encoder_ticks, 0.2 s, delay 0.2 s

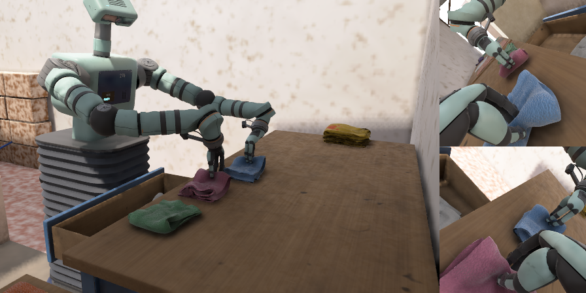R joints 70 33 -48 62 112 -91 -29, 591 -106 843, 0 -16 -99, 3 99 -16, 9, tips 13 26 105, 18 47 105, 3 47 105. L joints 70 24 -29 37 117 -92 -50, 635 103 844, 1 -15 -99, -6 99 -15, 10, tips 10 -28 105, 18 -50 105, 3 -51 105. Torso joints 219. Base. Camera 1065 -1082 1214, -41 88 -25, 90 43 1
2843,2419,1504,2748,3324,1017,1723,9,13,26,105,18,47,105,3,47,105,2845,2320,1714,2472,3377,1006,1476,10,10,-28,105,18,-50,105,3,-51,105,219,0,0,2048

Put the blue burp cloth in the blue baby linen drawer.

2854,2460,1521,2790,3375,980,1754,0,13,33,103,18,43,104,3,45,104,2852,2343,1705,2557,3379,984,1570,0,14,-46,99,17,-38,101,4,-44,102,219,0,0,2048
